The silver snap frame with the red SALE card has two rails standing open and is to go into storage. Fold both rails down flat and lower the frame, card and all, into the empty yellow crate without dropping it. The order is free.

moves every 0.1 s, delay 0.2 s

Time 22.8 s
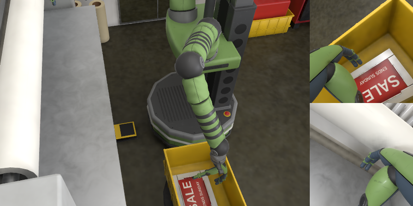C549 R407686559500600500402500479118t515472641i523610644m506610644e505637627 L557829419447584491417446487118t515528641i523390644m506389644e530689464

L494445500
L495459500
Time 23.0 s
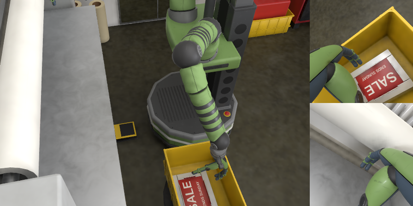C549 R407686559500600500402500479118t515472641i523610644m506610644e505637627 L556817419447584492417446488118t515528641i523390644m506389644e528681468

L497476500
L499488500
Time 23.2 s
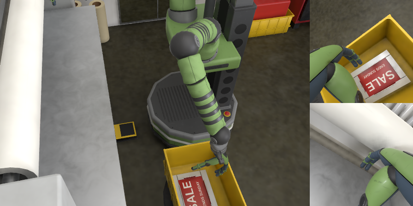C549 R407686559500600500402500479118t515472641i523610644m506610644e505637627 L555809419447584492417446487118t515528641i523390644m506389644e526676472

hold
hold
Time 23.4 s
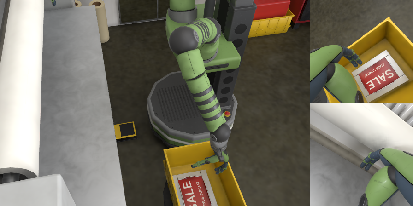C549 R407686559500600500402500479118t515472641i523610644m506610644e505637627 L555807419447584492417446487118t515528641i523390644m506389644e525674473

hold
hold
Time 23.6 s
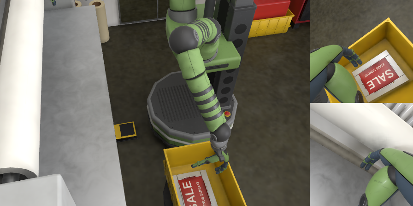C549 R407686559500600500402500479118t515472641i523610644m506610644e505637627 L555807419447584492417446487118t515528641i523390644m506389644e525674473

hold
hold
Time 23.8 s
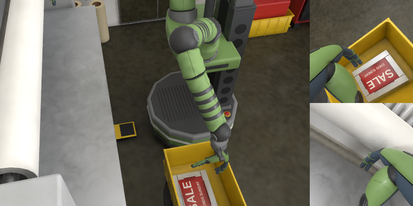C549 R407686559500600500402500479118t515472641i523610644m506610644e505637627 L555807419447584492417446487118t515528641i523390644m506389644e526674473

hold
hold
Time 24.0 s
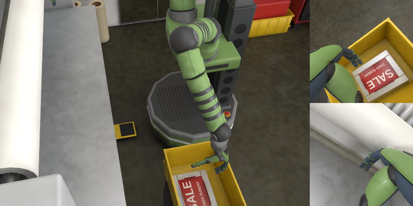C549 R407686559500600500402500479118t515472641i523610644m506610644e505637627 L555807419447584492417446488118t515528641i523390644m506389644e526674473

hold
hold
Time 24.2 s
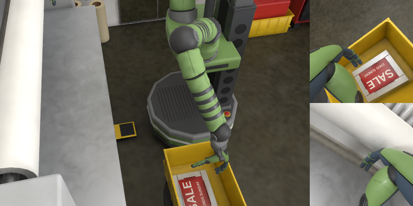C549 R407686559500600500402500479118t515472641i523610644m506610644e505637627 L555807419447584492417446488118t515528641i523390644m506389644e526674473

done
